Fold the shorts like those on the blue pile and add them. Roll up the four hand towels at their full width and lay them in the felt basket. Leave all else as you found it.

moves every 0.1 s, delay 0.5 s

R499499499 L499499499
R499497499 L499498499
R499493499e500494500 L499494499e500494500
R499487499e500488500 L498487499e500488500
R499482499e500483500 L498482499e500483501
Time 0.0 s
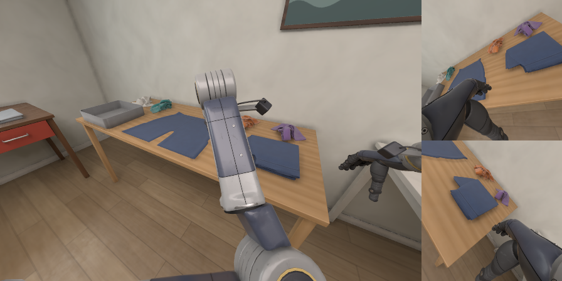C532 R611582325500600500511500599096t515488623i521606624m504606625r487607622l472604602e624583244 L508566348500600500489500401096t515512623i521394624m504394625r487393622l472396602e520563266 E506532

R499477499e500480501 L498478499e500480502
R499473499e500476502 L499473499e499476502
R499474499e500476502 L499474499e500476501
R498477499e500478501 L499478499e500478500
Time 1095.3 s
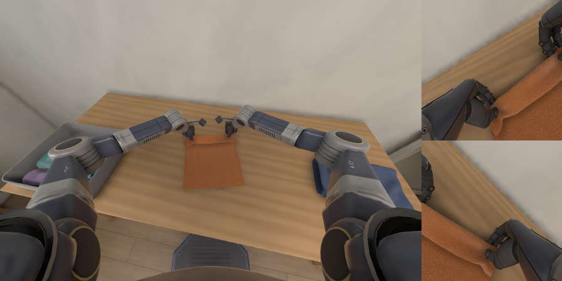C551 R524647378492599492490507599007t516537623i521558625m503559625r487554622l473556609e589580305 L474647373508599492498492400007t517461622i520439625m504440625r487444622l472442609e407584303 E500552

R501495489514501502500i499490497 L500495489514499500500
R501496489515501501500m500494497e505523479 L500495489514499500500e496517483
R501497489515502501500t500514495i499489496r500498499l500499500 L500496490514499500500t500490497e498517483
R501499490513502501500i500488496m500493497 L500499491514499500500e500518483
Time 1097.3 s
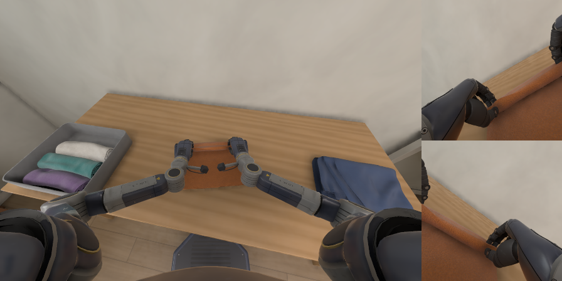C551 R525646356488584553497446584005t517538623i522558626m504558626r487552622l472552609e600611267 L475646353508584554504553416005t517460623i521440626m504440626r487445622l472444609e398608273 E500552

R501499499507501501500t499509497i499492497m500495498e498505493 L499500499507500500500e500502498
R502499498510501501500t499508497 L499499498510499500500
R501500498511501501500t499506498i499493497 L498499498511499500500l500501500
R501500499505500501500i499494498m501496498r500500499l500501500 L498499499505499500500t500491497i500510497r500501500
R502499500495500500500t499503499i500497499m501498499r500503500l500504500 L498499500495500500500t499493498i500509497m500504498
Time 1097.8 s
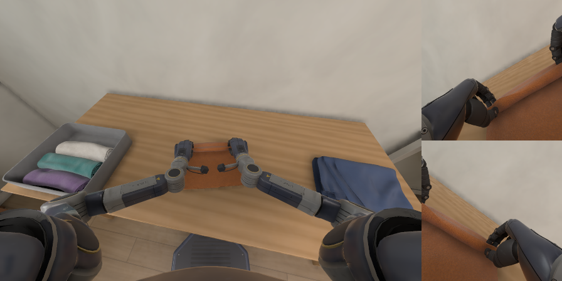C551 R525647356488584552497447585005t517538624i522558626m504558626r487551622l472552609e600611267 L475646353508584553504553415005t517460623i521440626m504441625r487446621l472444609e398608273 E500552

R502498501488499499500t498500500i500499499m500500499r500506500l501505500 L499499500488501501500t499495499i500508498
R501498501485499498500t498499501i500500499r500507500l501505500 L499498501485501501500t499496499
R500498500486499498500t498498500i500502499m500502499r500507500l500506500 L499498500486501500500t498496499i499507498m500503499
R500498499488499498500t498499500i500502500m500502500r500504500l499505500 L499499499487501500500t498499499i499504498m500501499r500497500l500497500
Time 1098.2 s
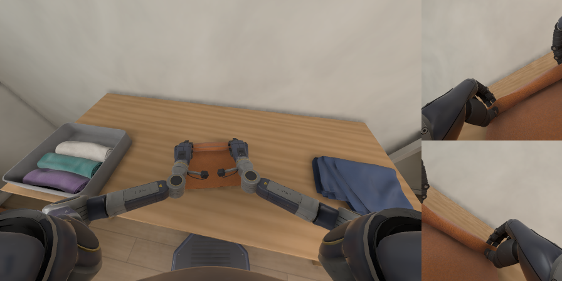C551 R525646356487576563499436577006t517537624i521557626m503558626r487551622l472552609e599614262 L474646353508576564505564423005t517460623i521440626m504440626r487446621l472445609e399610271 E500552

R500498499488499499500 L500499499488501500500t498502500i499501499m501500500r500494500l500494500
R500499499488499499500 L500498499489501500500t498503501i500500499m500499500r500493500e498487515
R499499500490499499500t499499500i500502500m500502500r500502500l500503500 L500499499490501500500t498504500i500497500m500497500r500493500l500493500
R499499500491499499500i500501500m500501500 L500499500490501500500t499504500
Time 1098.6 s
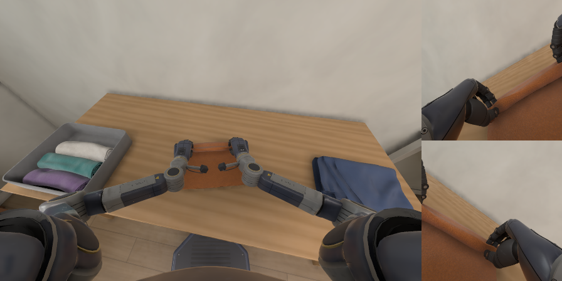C551 R525646356488586549497450587009t516534625i521558625m504558625r487557622l473558609e601610267 L474646353508586550504550413006t517462624i522441626m504441625r487447621l472445609e398608274 E500552

R500499499491499499500 L500499499491501500500
R500499499491499499500 L500499499492501500500t500501500
R499499499491499499500t500498500i500502500m500502500r500503500l500502500e500484516 L500500499491501500500t500501500i500498500m500498500r500498500l501497500
R500500499489499499500 L500500499489501500500
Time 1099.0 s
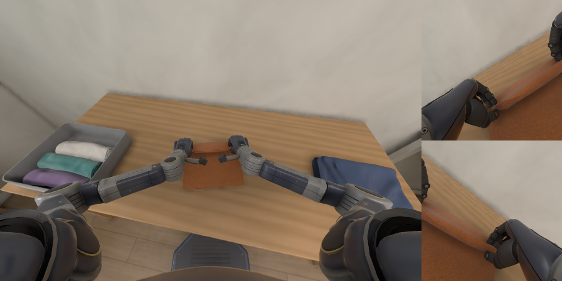C551 R525646355489593534495465593013t515533625i521560625m504560625r487560622l472562609e603603276 L474646352508593535502535406010t516466624i521440625m504440625r487442621l472441609e397603279 E500552

R500500499488499499500t501496500i500504500m500504500r500504500l500504500 L501500499488501500500t500503500i500496500m500497500r500496500l500496500
R500500499489499499500 L500500499489501500500m500497500
R500499498492499499500m500503500r500502500 L500498499492501500500m500497500l500498500
R499497498496499500500m500502500 L500497499495501500500
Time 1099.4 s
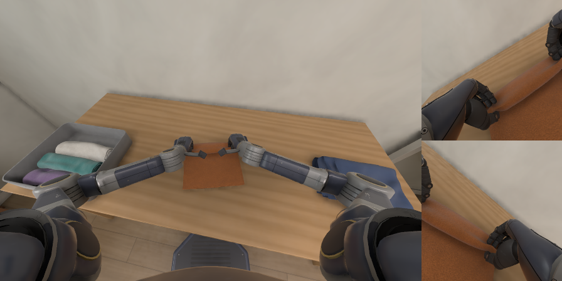C551 R525646355490598519493480598015t514532625i521562625m504562625r487562622l472564609e603598282 L474647351509598520501520402017t515469624i521438625m504438625r487438621l472436609e397599283 E500552

R500496499498500500500m500502500 L500496498
R500496499498500500500 L500496499499500500500e500494505
R500495500m501500500 L500495499499500500500
R500495500501500500500m500499500 L500495500500500500500m500501500
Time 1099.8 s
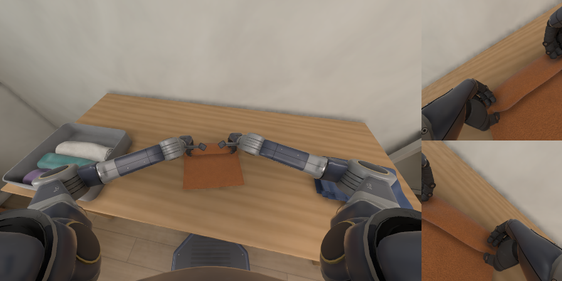C551 R525647354491600503491497600022t515528625i521565625m504565625r487566622l472568609e602591288 L474647351509600504499504400023t515472624i521434625m504434625r487434621l472432609e397595288 E500552

R500495500502500500500 L500495500501500500500
R500495499502500500500e501495502 L500495500502500500500
R500493502t500499500i500501500m500501500r500501500l500501500e500495503 L500493502t500501500i500499500m500499500r500498500l500499500
R500492505501500500500e499496504 L500492505501500500500m500499500
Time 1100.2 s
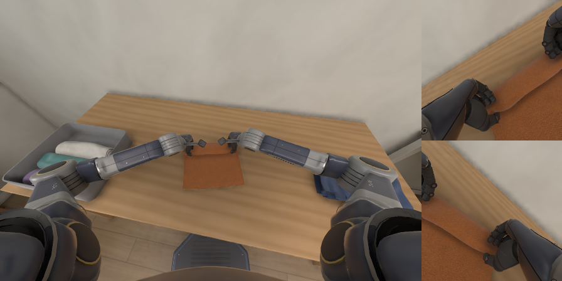C551 R525645354491600499491501600024t515528625i521566625m504567625r487566622l472568609e602589290 L474645350509600500499500400024t515472624i521434625m504433625r487434621l473431609e397592290 E500552

R499491508t500498500i500502500m500502500r500502500l500502500 L500492508501500500500t500502500m500498500l500498500
R499491508501500500500 L499491509i500499500m500499500
R500492506 L499492506
L500496501501500500500
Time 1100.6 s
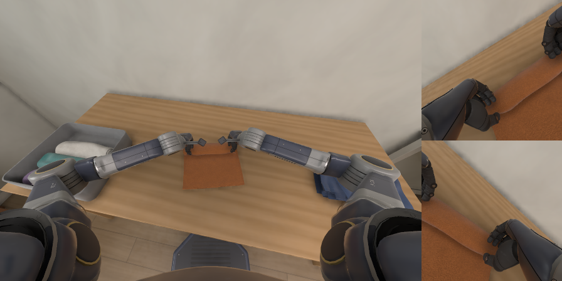C551 R525643354491600501491498600023t515528625i521566625m504566625r487567622l472569609e603588290 L474643351509600501499501400024t515472624i521434625m504434625r487434621l473431609e397591290 E500552

R500499500
hold
hold
hold
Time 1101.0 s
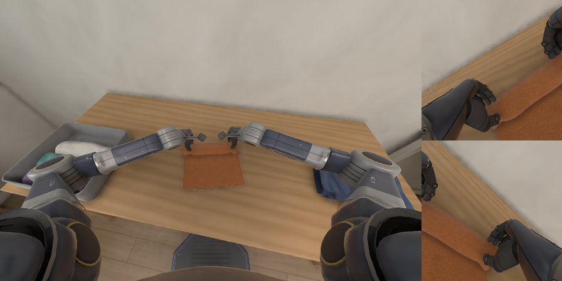C551 R525639358491600502491497600027t515526625i521568625m504568625r487568622l472570609e602586292 L474639355509600502499502400027t514474624i521432625m504432625r487432621l473430609e397589292 E500552

L500500500
R500500500 L500500501 B499500500
R500499501 L500499502 B498500500
R500499503 L500499503 B496499501
R500499505 L499499505 B494499501
R500499507500501500500 L499499507 B492498501
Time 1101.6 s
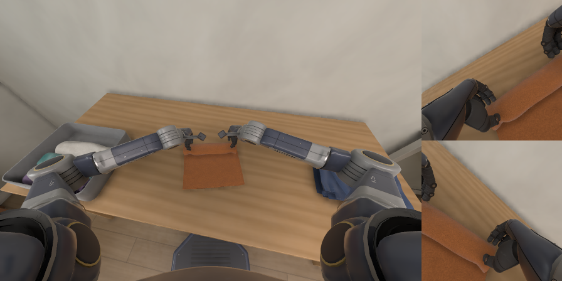C551 R525639358491600502491497600028t515525625i521568625m504568625r487569622l472570609e602585293 L474639355509600503499503400028t514474624i521432625m504432625r487432621l473430609e397589292 E500552

R499499508 L500499508 B490498501
R499499509 L500499510 B489498502
R500499511 L499499511 B488498502
R499499512e495496507 L498500513e504494507 B487498502
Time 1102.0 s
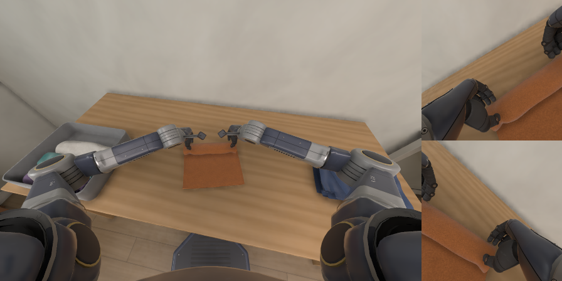C551 R525639359491600502491497600028t515525625i521568625m504568625r487569622l472570609e602585293 L474639356509600503499503400028t514474624i521432625m504432625r487432621l473430609e398589292 E500552

R499499513e494496507 L499500514500501500500 B486498502
R499499514501501500500e493497507 L499499514 B485497502
R500499514e493497507 L500499514 B485497502
R500499514 L500499515 B484497502
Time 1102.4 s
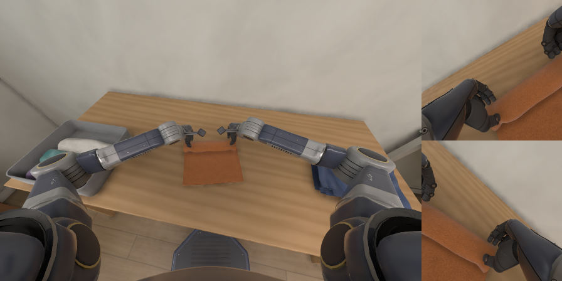C551 R525639363491600502492497600028t515525625i521568625m504568625r487569622l472570609e600585295 L474639360509600503499503400028t514474624i521432625m504432625r487432621l473430609e399589294 E500552

R500500514 L499499516 B484497502
R499500514 L498499515 B484497502
R499499514 L499499514 B485497502
R499499514500501500500 L500499514500501500500 B485497502
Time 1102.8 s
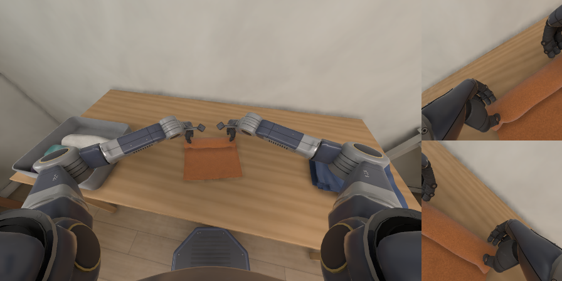C551 R525639369491600502492497600028t515525625i521568625m504568625r487569622l472570609e597583297 L473639366509600502498503400028t514474624i521432625m504432625r487432621l473430609e401586296 E500552

R499499513 L499499514 B486498502
R500499512 L499499513 B487498502
R499499511 L499499511501500500500 B488498502
R499499509 L500500510 B489498502
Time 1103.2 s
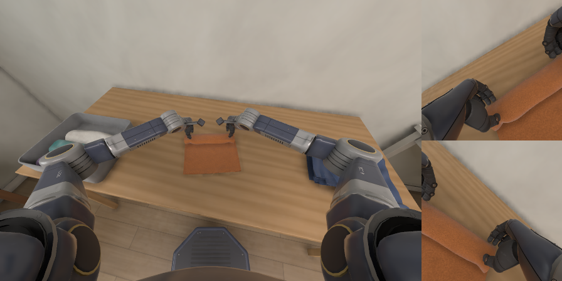C551 R524639376491600502492497600028t515525625i521568625m504568625r487569622l472570609e594583301 L473639374509600502498503400028t514474624i521432625m504432625r487432621l473430609e403585299 E500552

R500499508e494496505 L500499509 B490498501
R501499507e495496505 L499499507 B492498501
R500499505e495498504 L500499505e503496504 B494499501
R499500503500501500500 L500500504 B495499501
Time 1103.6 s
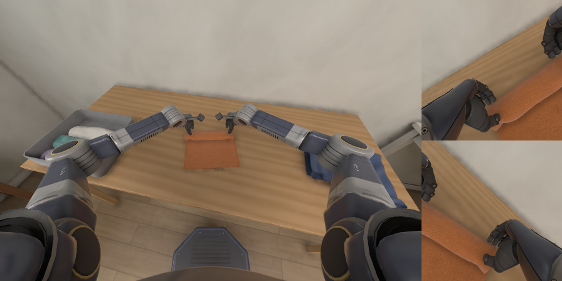C551 R524639382491600502493497600028t515525625i521568625m504568625r487569622l472570609e591582303 L473639380509600502497502400028t514474624i521432625m504432625r487432621l473430609e406584302 E500552

R499500502
L500499500
R501499499
L500500499500501500500
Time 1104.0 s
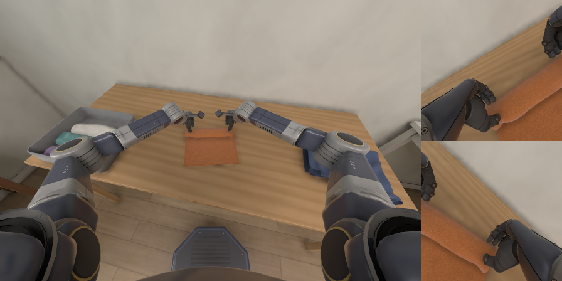C551 R524639387491600502493497600028t515525625i521568625m504568625r487569622l472570609e588581305 L472639385509600503497503400028t514474624i521432625m504432625r487432621l473430609e408584304 E500552

hold
L500499498
hold
hold
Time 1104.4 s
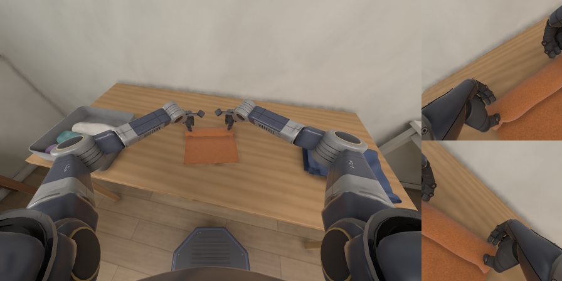C551 R524639388491600502494497600028t515525625i521568625m504568625r487569622l472570609e587581306 L473639386509600503497503400028t514474624i521432625m504432625r487432621l473430609e409583305 E500552

R500505505496500500500t500497500i500504500m500503500r500503500l500504500 L501505505496500500500t501504500i500496500m500496500r500496500l500496500
R499510511491499499500t500494500i500506500m500506500r500506500l500506500 L501510511491501500500t501506500i500494500m500494500r500494500l500494500
R498512513489499499500 L501512514489501500500
R498511512490499500500t500498500i500501500m500502500r500502500l500501500 L501511513490501500500t500502500i500499500m500499500r500498500l500499500
R499511506493499500500 L501511507493501501500
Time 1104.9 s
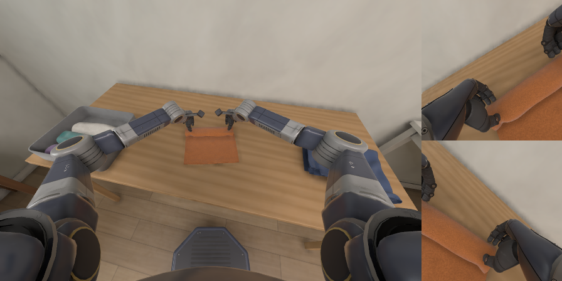C551 R524639388491600502494497600028t515525625i521568625m504568625r487569622l472570609e588581306 L473639386509600502496503400028t514474624i521432625m504432625r487432621l473430609e408583304 E500552

R500511501496499499500m500498500r500498500 L501510501495501501500t500498500i500501500m500501500r501503500l500503500
R500512498496500499500t500501500 L501512498496500500500t500499500i500501500m500501500r501501500l500501500
R500512498495500500500 L500512498496500500500r500501500
R499508499 L500508499497500500500
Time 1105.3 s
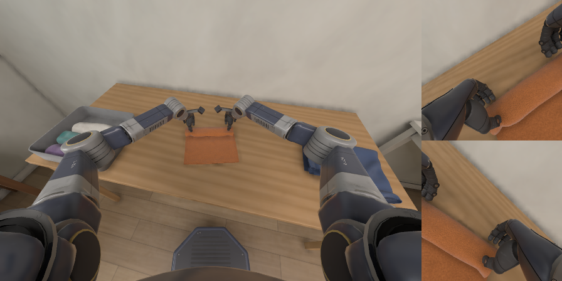C551 R524643391492599491493508599037t515521625i521573626m504573625r487573622l472576609e581580309 L473643390509599491495492400038t515479624i521427625m504427625r487427621l473424609e415582308 E500552

hold
hold
hold
R500501499499500500500t501504499i500498500m500499500r500494500l501494500 L500502499500500500500t500497500i500502500m500501500r500506500l500506500
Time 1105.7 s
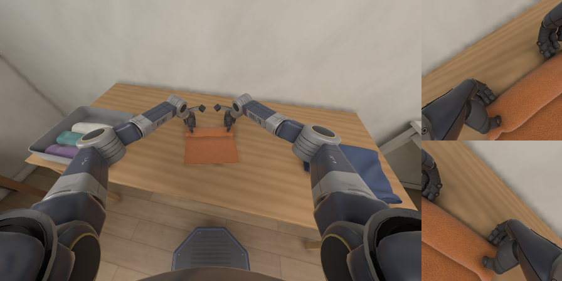C551 R523648393493598482492518598036t515521625i521572625m504572625r487572622l472575609e574581312 L473648391508598482494482402036t515478624i521428625m504428625r488428621l472426609e422583311 E500552

Rt501511498i500494499m500498500 L500502499499500500500t501491498i500505499m500503499
R500501499499500499500t502517496i499491498m500496499 L500502498498500501500t501484497i500508498m500504499
R500501499499500499500t501518496i499492498m500496499l500497500 Lt502482496i500509498m500505499l500502500
R500501499498500500500i500494499m500496499r500498500 L500501500499500500500r500502500l500502500
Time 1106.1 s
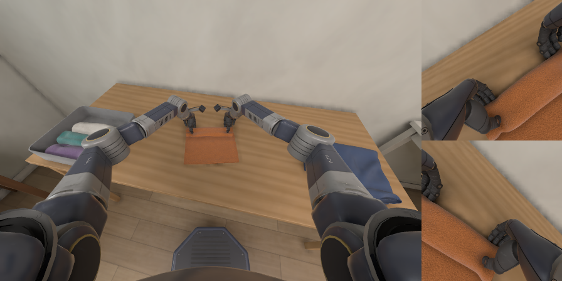C551 R523650393493597479492521598036t515521625i521572625m504572625r487572622l472575609e571582313 L473650392508597479494479402035t515478624i521428625m504428625r487428621l472426609e424583312 E500552

R500502499498500500500t501511497i500495499m500496499r500498500l500497500 L499502500498500500500t501488497i500505499m500504499r500503500l500502500
R501502500498500500500r500497500l500497500 L500502500498500500500t501489497i499505499l500503500
R501502499497500500500t501509498i500495499m500497500r500497500l500497500 L500502499498501500500m500504499r500503500
R500502499497500500500 L500502499497501500500t501489497i500505499r500503500l500502500
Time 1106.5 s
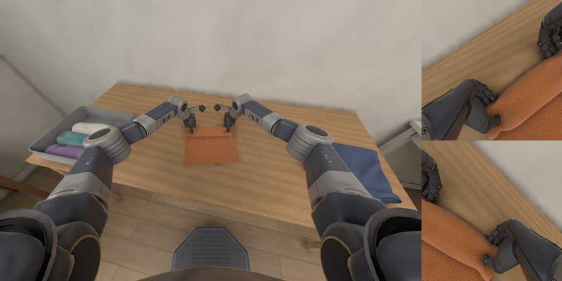C551 R523650393493597477492523597027t515527624i521567625m504570625r487567622l473569610e570582313 L473650391508597477494477403028t515474624i521433625m504431625r487433621l472431609e425583312 E500552

R500502499497500499500m500498500l500498500 L499502499497500500500i500505499l500502500
Rt500510497i500495499m500497500r500498500l500498500 L500503498498500500500m500503500
Lt500491497i500505499r500502500l500502500
Rr500498500l500498500 Lr500503500
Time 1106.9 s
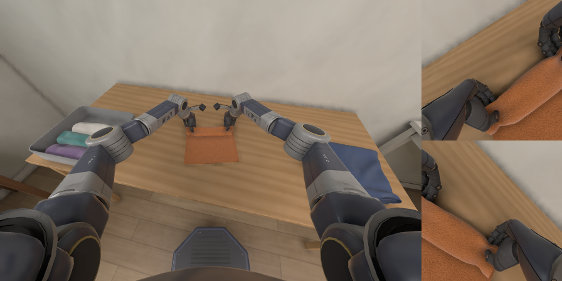C551 R523650393493596474492526596014t516535622i521563624m504565624r487564622l473566610e568581314 L474650392508596474494474404018t516468623i521437624m504434624r487435621l472434609e427582313 E500552

Rt500510497i500495499m500498500r500498500 Li500506499m501503500
Lt500491498l500501500
Lt501490498
Rt500511497i500495499m500498500r500499500l500499500 Lt501490497i499506498m500504499r500502500l500502500
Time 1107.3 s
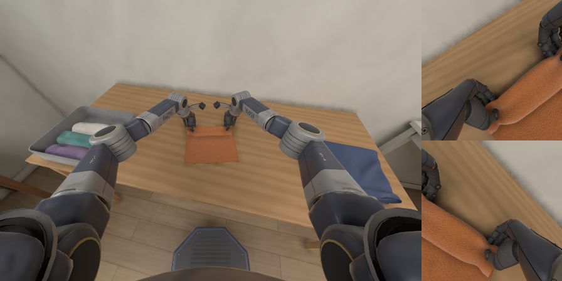C551 R523650393494595470492529595012t516536622i521562624m504563624r487562622l472564610e565580315 L473650392508595470493471405013t516465622i521438624m504436624r487437622l472436609e429582314 E500552

Lt501489497i499507498r500503500
Ri499494499m501497499r500499500 L499503498m500505499
Rt500512496r500498500l500499500 Lm500504499
Rl500498500 Li500507498l500501500
Ri500494498m500497499 Lt501489496r501502499
Lm500504499
R500501498502500500500 L499502497502499501500
